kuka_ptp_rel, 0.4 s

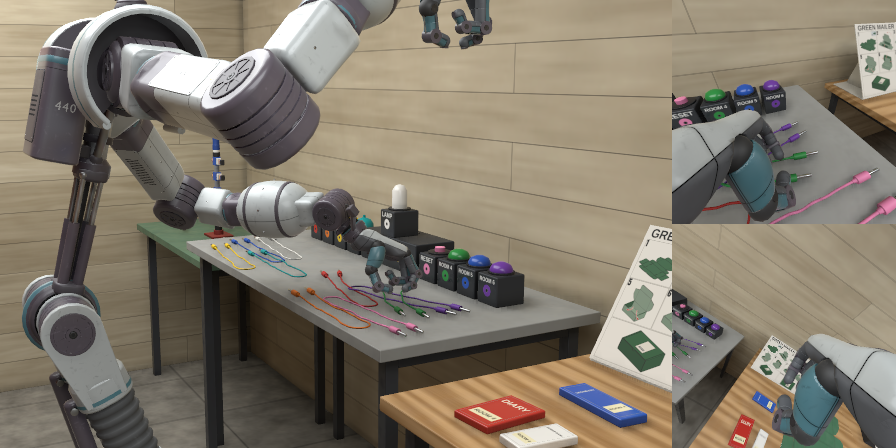R joints 7 82 50 120 88 -99 24, 452 -526 591, 0 0 -100, 100 0 0, 10, tips 24 37 133, 26 80 135, 9 54 93. L joints 49 34 -59 104 31 -54 67, 652 -24 44, -6 -46 -89, -100 6 4, 10, tips 24 -37 133, 26 -80 135, 8 -55 93. Torso joints 541. Base. Camera -356 -1677 553, 45 88 -17, 89 -46 -1

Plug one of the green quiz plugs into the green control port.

R: PTP_REL {A1 0.07, A2 -0.11, A3 0.13, A4 0.07, A5 0.01, A6 -0.16, A7 -0.01}
R: GRIP(9.6)
L: PTP_REL {A1 -1.78, A2 -0.86, A3 -0.81, A4 -3.02, A5 -1.87, A6 3.35, A7 -0.36}
L: GRIP(10.4)
